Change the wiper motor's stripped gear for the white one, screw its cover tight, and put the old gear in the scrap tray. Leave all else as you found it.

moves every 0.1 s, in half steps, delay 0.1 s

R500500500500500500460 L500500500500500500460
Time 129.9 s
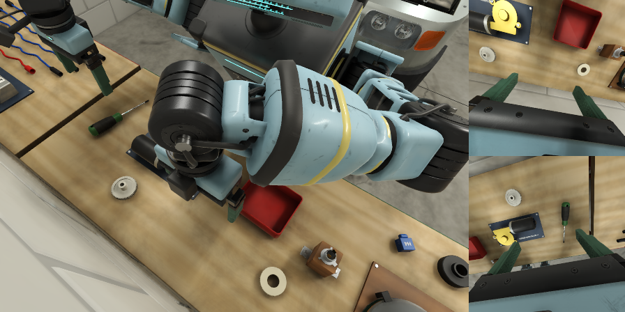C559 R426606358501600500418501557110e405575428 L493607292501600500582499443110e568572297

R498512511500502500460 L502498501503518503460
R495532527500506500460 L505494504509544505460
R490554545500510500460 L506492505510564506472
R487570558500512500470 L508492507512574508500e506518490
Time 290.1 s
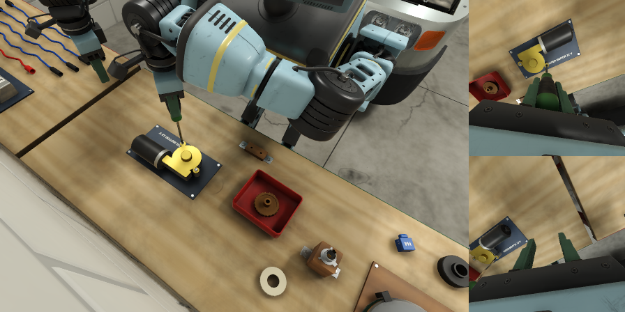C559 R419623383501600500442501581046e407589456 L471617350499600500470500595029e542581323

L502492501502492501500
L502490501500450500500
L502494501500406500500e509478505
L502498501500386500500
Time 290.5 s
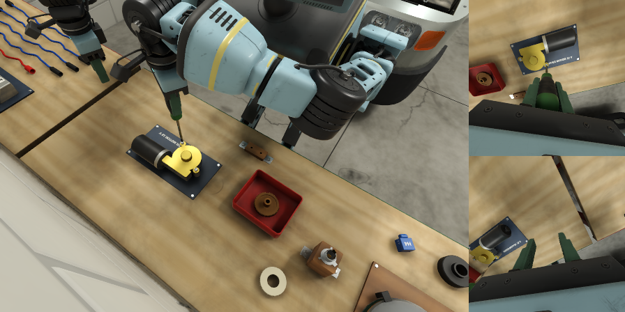C559 R419623383501600500442501581046e407589456 L472616351499600500446499584029e542580324

L501498498500382500500e506476508
L500500500501382498500
L500500500501380498500e506474511
L500500500501380498500
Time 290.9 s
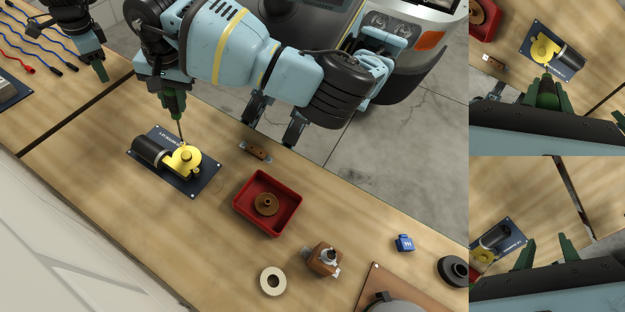C559 R419623383501600500442501581046e407589456 L472616351499600499401499512029e544576325

L500498500500382500500e507472514
L500500500500382500500
L499498502501382498500e507474517
L499500502501382498500
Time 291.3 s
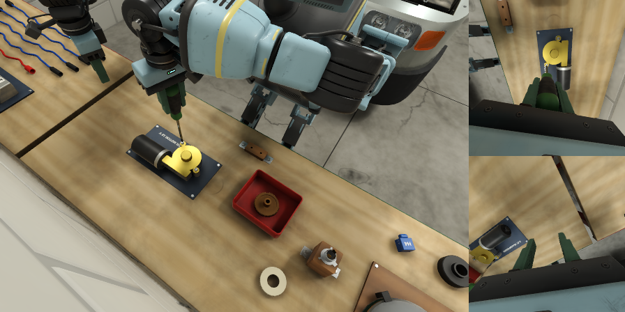C559 R419623383501600500442500581046e407589456 L472616350500600499429500430029e545570328

L500500500500380500500e505472518
L500500500500380500500
L502498501503382500500e507472519
L499500502503382500500
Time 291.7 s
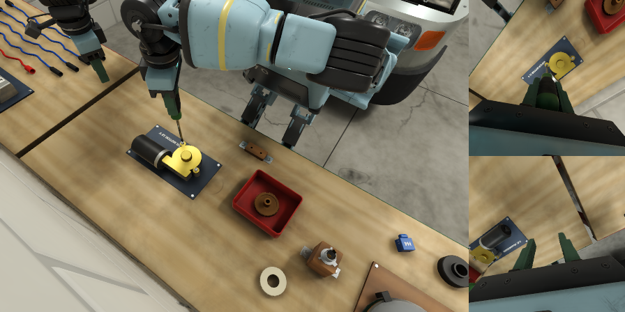C559 R419623383501600500442501581046e407589456 L472616351501600500510500401029e546564332

L500498500501382498500e506472524
L500498500501390498500e504480517
L500498500500398500500
L500500500500400500500e503496503
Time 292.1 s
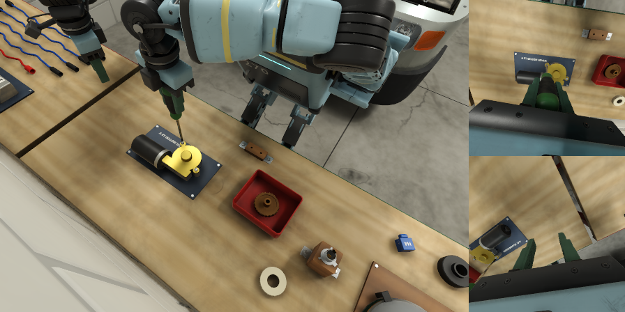C559 R419623383501600500442501581046e407589456 L472616351501600501586500450029e548558337

L500500500500400500500
L501500498501404498500e501504493
L500500500501414498500e497520479
L500502497500430500500e496520480
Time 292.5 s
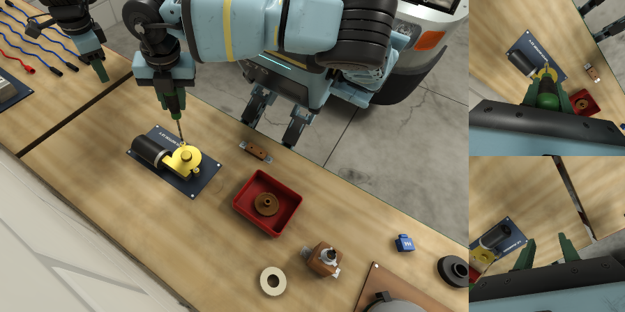C559 R419623383500600500442501581046e407589456 L472616351500600501599500511029e548558336

L500510497500462500500
L500512500500504500500
L500508503500558500500
L499506502500600500500e495526482
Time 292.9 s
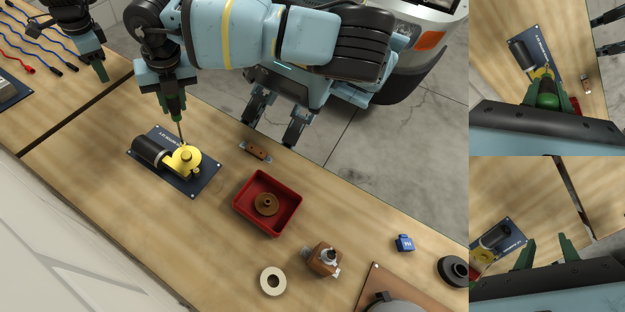C559 R419623383501600500442501581046e407589456 L472617350500600501597500525029e548562333

L500506500500618500500
L500506500500620500500
L500506500500620500500e492530482
L500506500500622500500
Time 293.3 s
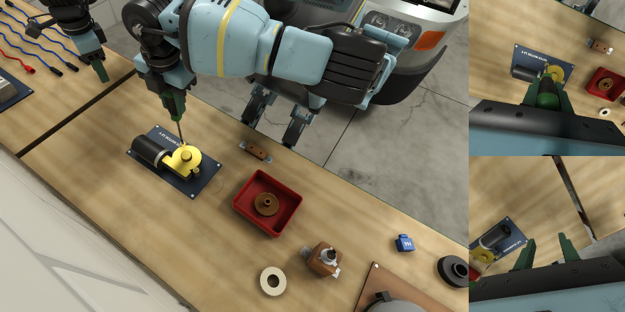C559 R419623383500600500442501581046e407589456 L472617351501600500576500435029e545569329

L500506500500622500500e493528486
L500506500500620500500
L500506500500620500500e494524489
L500506500500622500500
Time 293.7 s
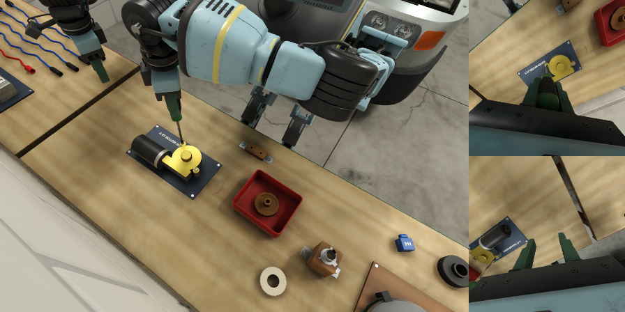C559 R419623383501600500442501581046e407589456 L472617351501600499508499400029e544573327

L500506500500622500500
L500506500500622500500e495524490
L500506500500622500500
L500506500500620500500e497520492
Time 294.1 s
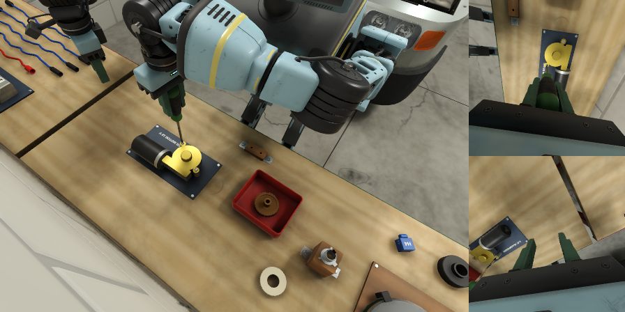C559 R419623383501600500442500581046e407589456 L472617350500600499427499432029e543578325

L500506500500620500500
L500506500500622500500
L500506500500622500500e495522493
L500506500500622500500
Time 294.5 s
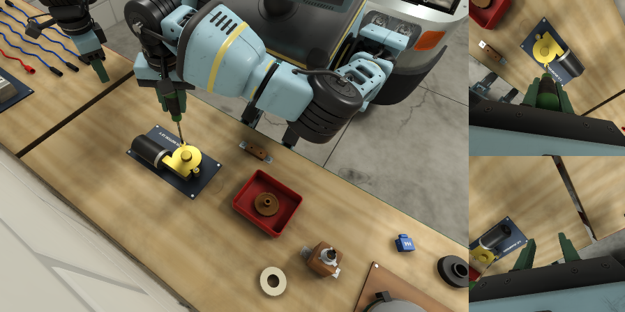C559 R419623383501600500442501581046e407589456 L472617350499600499401499514029e542583323

L500506500500622500500e497518495
L500506500500616500500e500506497
L499506502500600500500e506484502
L499506502500576500500e510476504
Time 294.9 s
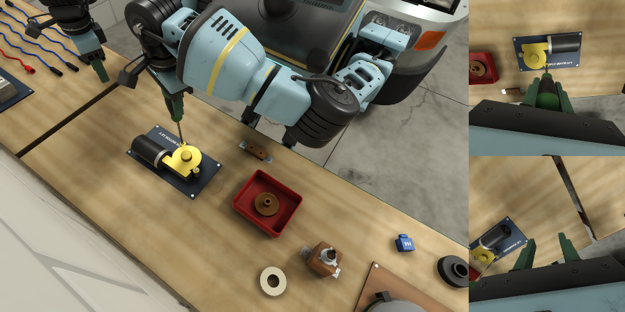C559 R419623383501600500442501581046e407589456 L472617350498600500446499584029e541585322

L499506502500542500500
hold
L500506500
hold
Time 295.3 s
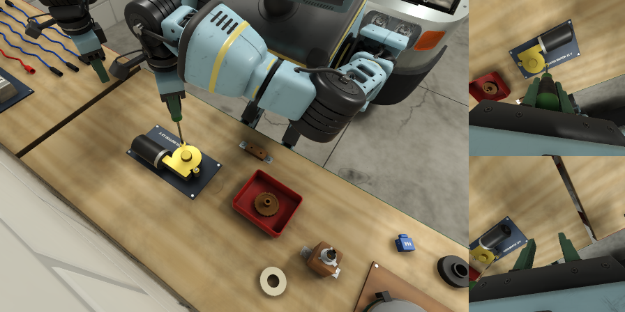C559 R419623383501600500442501581046e407589456 L472617350498600500469500595029e542582323

L500504500
L499496502
L499490502501486498500
L500490500501440498500e502482507
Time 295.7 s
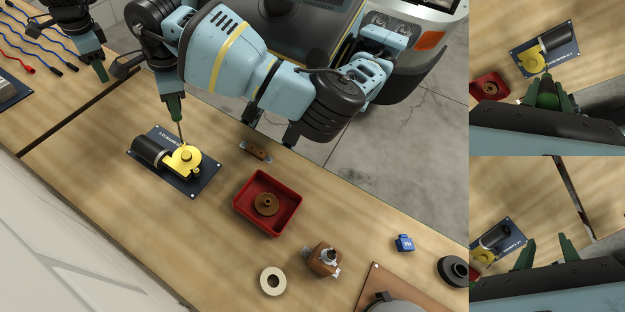C559 R419623383501600500442500581046e407589456 L472617350498600500468499595029e542582323

L502496501500400500500e508476507
L503500500500384500500
L501500498501382498500e506478508
L500498500501382498500
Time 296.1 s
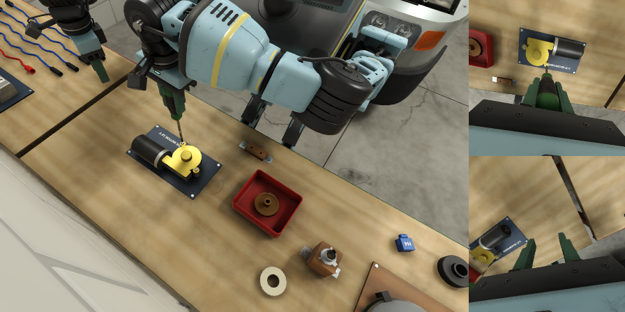C559 R419623383501600500442501581046e407589456 L472616350499600499413499550029e543578324

L499498502500382500500e505474512
L500500500501380498500
L502500501501380498500e505474512
L502500501501382498500
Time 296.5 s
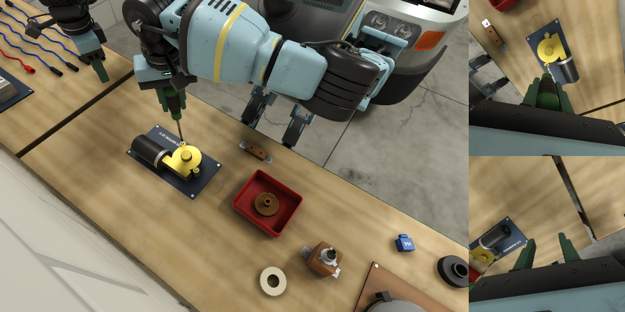C559 R419623383501600500442501581046e407589456 L472616350500600499407500463029e545573326

L499498502500382500500e507472517
L500500500501380498500
L500500500501380498500e505472518
L500500500501382498500
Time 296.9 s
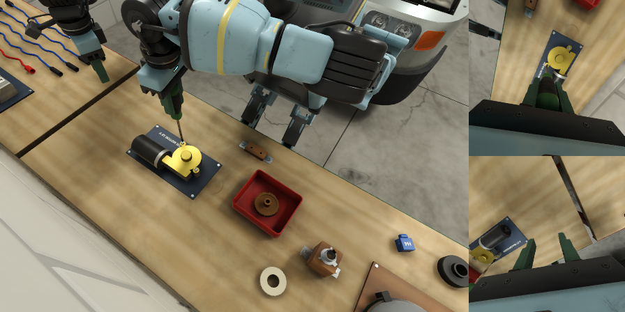C559 R419623383501600500442501581046e407589456 L472616351501600500481500402029e546566331

L499498502500382500500e507470522
L499500502500382500500
L500498500501384498500e506472524
L500498500501390498500
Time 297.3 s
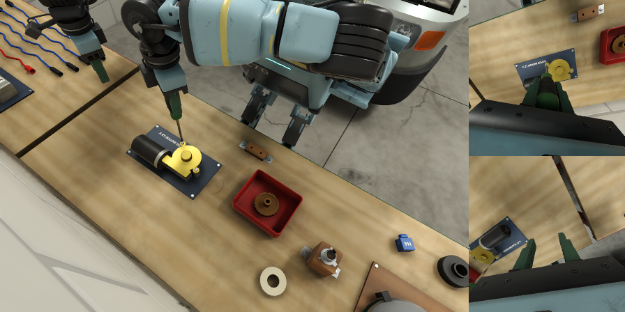C559 R419623383501600500442501581046e407589456 L472616351501600501555500417029e547561334

L500498500500398500500e503490508
L500500500500402500500e503502497
L498500499500402500500
L498500499501406498500e501506493
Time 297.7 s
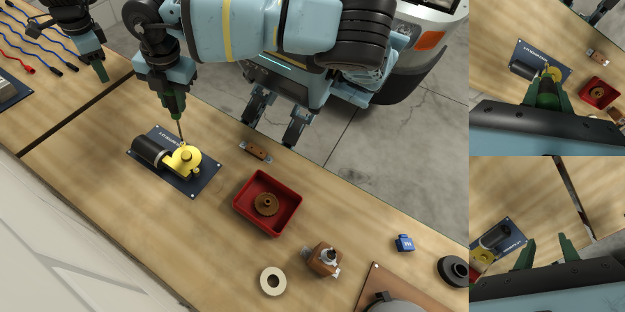C559 R419623383501600500442500581046e407589456 L472616351500600501598500479029e548559336

L500500500501414498500e499522477
L501504498500436500500
L501510498500468500500e499508492
L500510500500514500500
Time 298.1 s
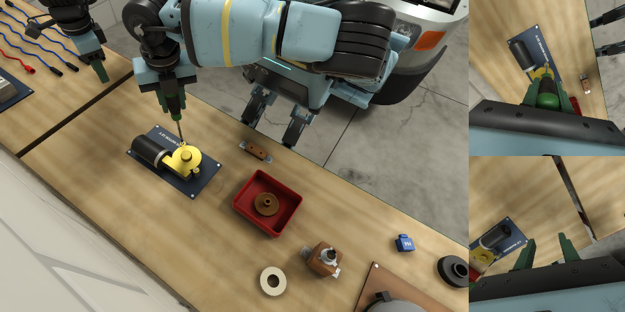C559 R419623382501600500442500581046e407589456 L472617350500600501594500533029e548561334

L500508500500568500500
L502506501500606500500e493528481
L500506500500618500500
L500506500500620500500e492530482
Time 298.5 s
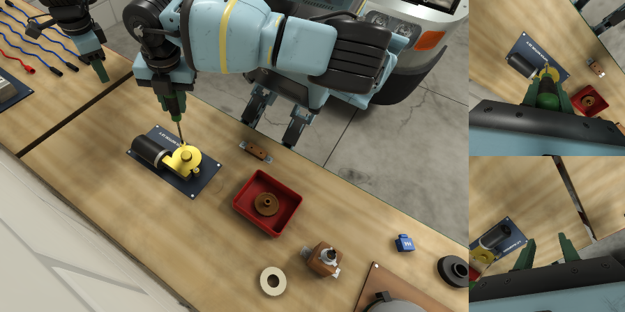C559 R419623383501600500442500581046e407589456 L472618351500600501598500480029e547565331

L500506500500620500500
L500506500500622500500e492528485
L500506500500622500500
L500506500500622500500e493528486
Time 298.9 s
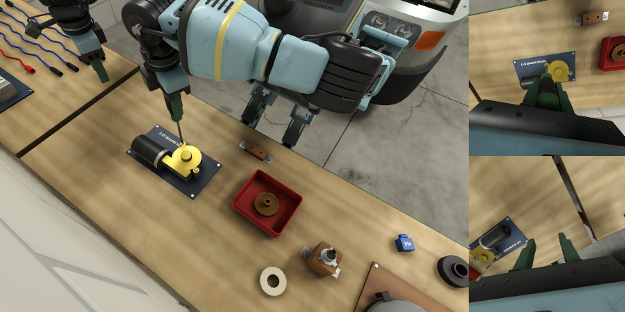C559 R419623383500600500442501581046e407589456 L472618351501600500546499411029e545571328

L500506500500620500500
L500506500500620500500e494524489
L500506500500622500500
L500506500500622500500e495524490
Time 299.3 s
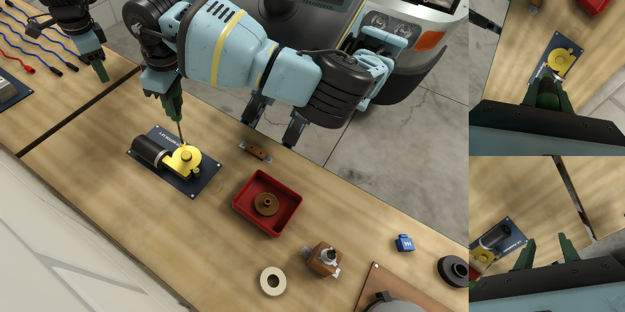C559 R419623383500600500442501581046e407589456 L472617351500600499460499408029e543576325

L500506500500622500500
L500506500500620500500e494524492
L500506500500620500500
L500506500500622500500e495520493
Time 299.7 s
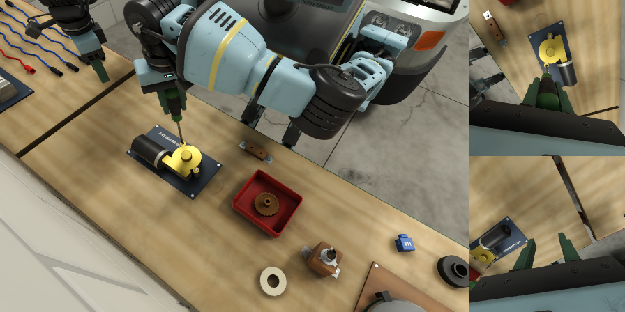C559 R419623383501600500442501581046e407589456 L472617350499600499403499474029e542580324

L500506500500622500500
L500506500500622500500
L500506500500622500500e493520496
L499506502500614500500e500498500
